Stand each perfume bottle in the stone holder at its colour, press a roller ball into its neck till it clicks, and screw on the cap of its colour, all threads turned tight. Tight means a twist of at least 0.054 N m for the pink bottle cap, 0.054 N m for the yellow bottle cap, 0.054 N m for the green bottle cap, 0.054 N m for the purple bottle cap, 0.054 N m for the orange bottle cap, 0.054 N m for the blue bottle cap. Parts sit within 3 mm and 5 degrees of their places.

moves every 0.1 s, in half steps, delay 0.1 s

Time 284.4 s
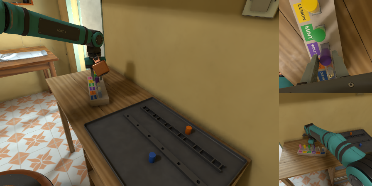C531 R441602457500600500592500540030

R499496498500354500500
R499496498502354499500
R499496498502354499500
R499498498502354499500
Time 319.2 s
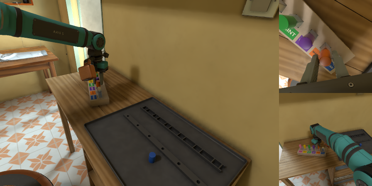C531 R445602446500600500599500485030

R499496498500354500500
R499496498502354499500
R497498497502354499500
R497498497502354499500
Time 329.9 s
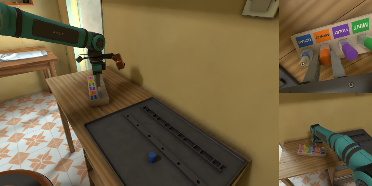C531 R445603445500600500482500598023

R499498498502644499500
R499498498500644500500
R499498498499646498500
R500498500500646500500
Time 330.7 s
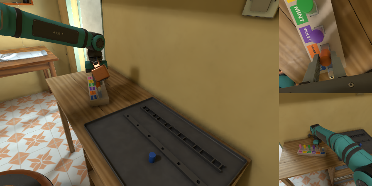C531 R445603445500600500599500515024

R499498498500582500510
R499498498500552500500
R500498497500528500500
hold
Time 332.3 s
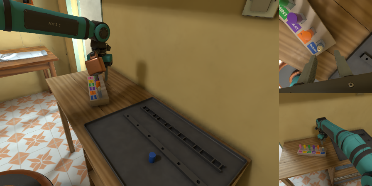C531 R454589431500600500600500498038

R577500376499416498500
R577498376499416498500
R577498376500414497500
R577498376499414498500
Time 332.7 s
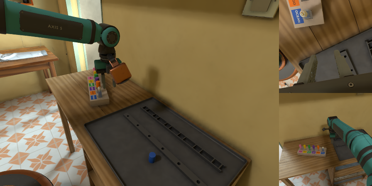C531 R467589412499600500590500544038

R575498377499414498500
R575500377499416498500
R577500379499416498500
R578500377499416498500
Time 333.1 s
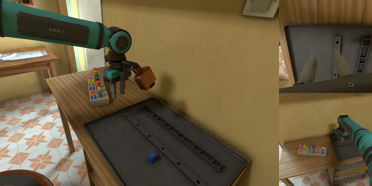C531 R479589392499600500560500580038

R578502377499414498500
R577504376499414498500
R575510377500414500500
R574516378500416500500
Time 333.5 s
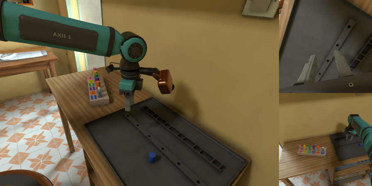C531 R492589373500600500516500599038

R574524381500416500500
R572534382500414497500
R569548388500414497500
R560566402499414498500
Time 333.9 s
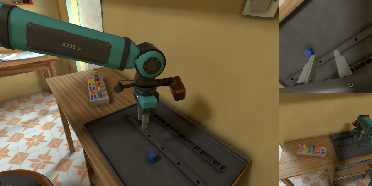C531 R505594354500600500469499595038

R548580420499416498500
R531584446499426498500
R516576469500440500500
R507550487500462500500
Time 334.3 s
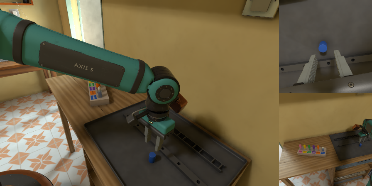C531 R513607342500600500431500572038

R501526494
hold
hold
hold
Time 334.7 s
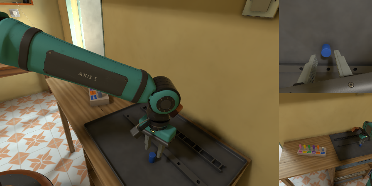C531 R513612340500600500423500563038

hold
hold
R497496503
R495496504
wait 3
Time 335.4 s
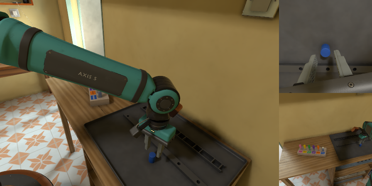C531 R513612341500600500423500564038

hold
R497518500
R497536500
R497546500
R498540501
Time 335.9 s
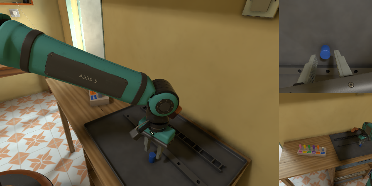C531 R513615341500600500423500564038

hold
hold
R497500500
R497498500499500498482
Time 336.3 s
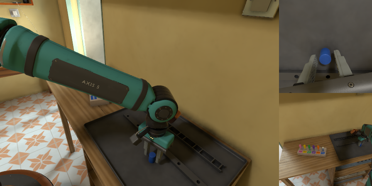C531 R513619341500600500423500564038

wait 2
R497498500500500500500
hold
R497498500500500500495
hold
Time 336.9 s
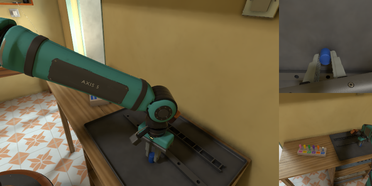C531 R513619341500600500423500564023

hold
R496474501500484500500
R495448504500466500500
R487414516500442500500
R475396533500426500500
R460394558500414500500
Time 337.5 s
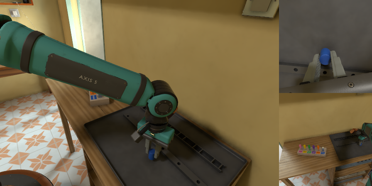C531 R513613342500600500414500551023

R443402579500410500500
R431422599501408502500
R423438609501408502500
R418456615501408502500
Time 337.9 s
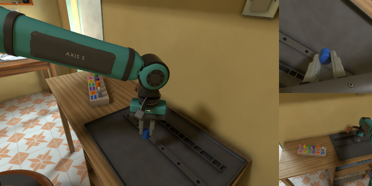C531 R505598353501600500400501505023

R415466618501408502500
R413478622501408502500
R413484622501408502500
R413490625500408500500
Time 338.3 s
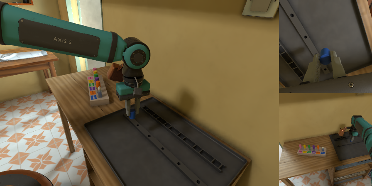C531 R492592371500600500411500455023

R413494625500408500500
R413496625501406502500
R413498625501406502500
R415500623501406502500
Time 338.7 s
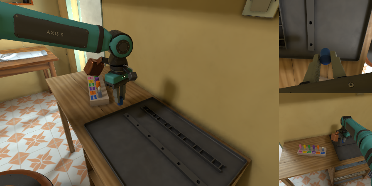C531 R479591391501600499445500417023

R412500623501408502500
R413500622501408502500
R413498622501408502500
R415498620500408500500
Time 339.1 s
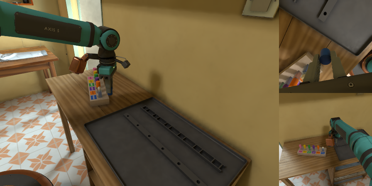C531 R465591410500600500494500400023

R420500614500410500500
R435506594500420500500
R451514570501434502500
R470512540501458502500
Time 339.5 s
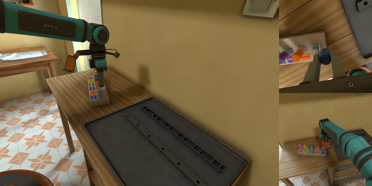C531 R452591428501600499543499410023

hold
R494500505
hold
hold
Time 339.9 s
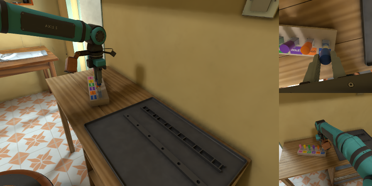C531 R448593434500600500558500419023

hold
hold
R500498497
R501498494
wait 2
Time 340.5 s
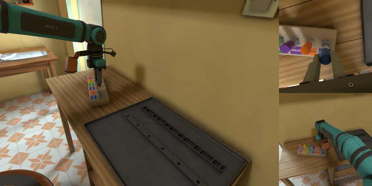C531 R449593434500600500558500419023

hold
hold
R499510498
R496520498
R496530498
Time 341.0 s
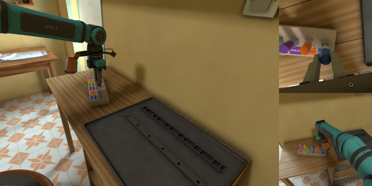C531 R449593433500600500558500419023

R497532500
R499532498
R499528498
R499518498
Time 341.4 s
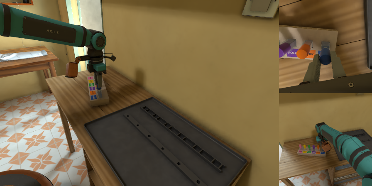C531 R448599433500600500558500419023

hold
hold
hold
R499502498500544500500
R499502498500590500500
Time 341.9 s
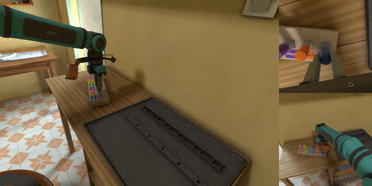C531 R448600433500600500558500419023

R499502498500628500500
R500502500500642500500
R500502500500646500500
R500502500500646500500
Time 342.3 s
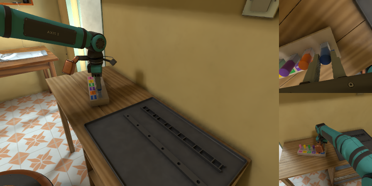C531 R448600433500600500506500400023

R500502500502648499500
R500502500502648499500
R500502497502648499500
R502502499502648499500
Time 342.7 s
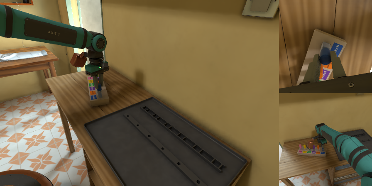C531 R448600434500600500431500427023

R500502497502648499500
R502502499500648500500
R500502497499646498500
R500502497499646498500
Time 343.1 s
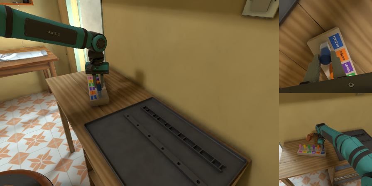C531 R449600434499600500400499501023

R500502497499648498500
R500502497499648498500
R500502497499648498500
R500502497499648498500
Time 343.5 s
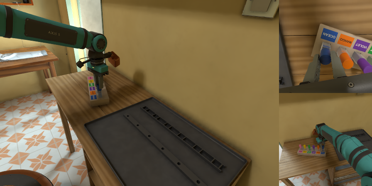C531 R449601434499600500432499573023

R499502496499648498500
R499502496499648498500
R499502496499648498500
R499502496498648501500
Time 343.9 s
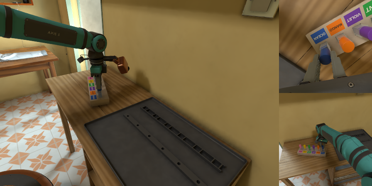C531 R449601433500600501507499600023

R497502497498646501500
R499502498498646501500
R497502497497648500500
R499502498498648501500
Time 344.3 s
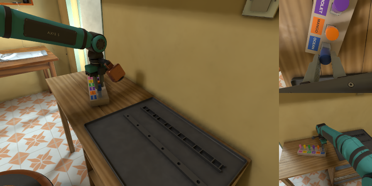C531 R449601433500600501577499564023

R497502497498642501500
R499502498500634500500
R499502498500612500500
R499502498500584500510
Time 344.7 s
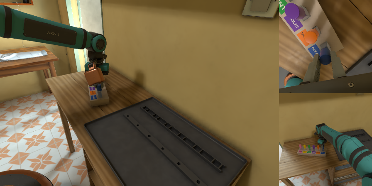C531 R449601433500600500600500490023

R499502498500554500507
hold
hold
hold
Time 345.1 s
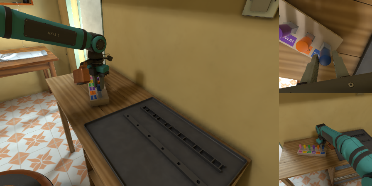C531 R449601433501600500589500453030

hold
hold
hold
R499496498500456500500
R500496500500410500500
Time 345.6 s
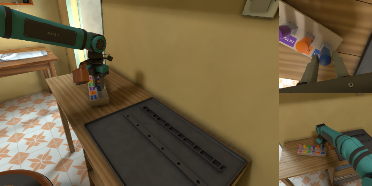C531 R448601433501600500588500453030

R500496500500372500500
R500498500500358500500
R499498498500354500500
R499498498500354500500
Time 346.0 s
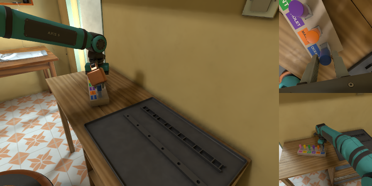C531 R449601433500600500598500518030

R499498498500354500500
R499498498500354500500
R499498498500354500500
R499498498502354499500
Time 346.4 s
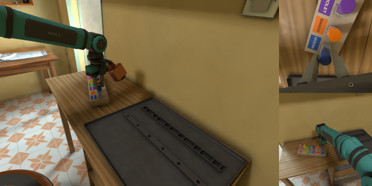C531 R449601433500600500555500584030

R499498498502354499500
R499498498502354499500
R499498498500354500500
R499498498500354500500
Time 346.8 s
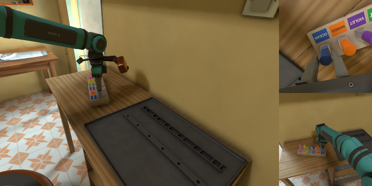C531 R449601433500600500476500597030

R499498498500354500500
R499496498500354500500
R499496498501354502500
R499498498501354502500
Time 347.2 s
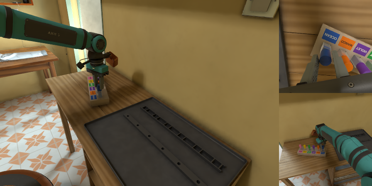C531 R449601433500600499413501549030

R499498498501354502500
R499498498500354500500
R499498498500354500500
R499498498500354500500
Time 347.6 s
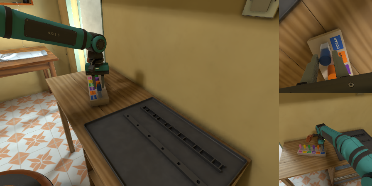C531 R448601433500600500404500471030

R500498497500354500500
R502498499498354501500
R500498500498354501500
R500498500498354501500
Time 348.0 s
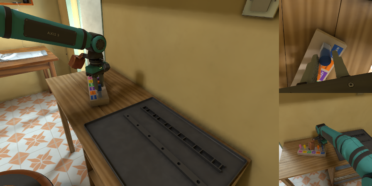C531 R449601433500600500456500410030

R499498498500358500500
R499496498500368500500
R499498498500390500500
R499498498500418500490
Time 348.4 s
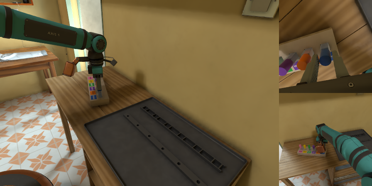C531 R449601433500600500531500405030

R499498498500448500500
R499498498500472500500
R499498498500488500495
hold
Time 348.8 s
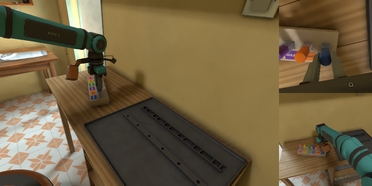C531 R449601433500600500558500419023

hold
hold
R499498498499546498500
R499498498500592500500
R499498498500628500500
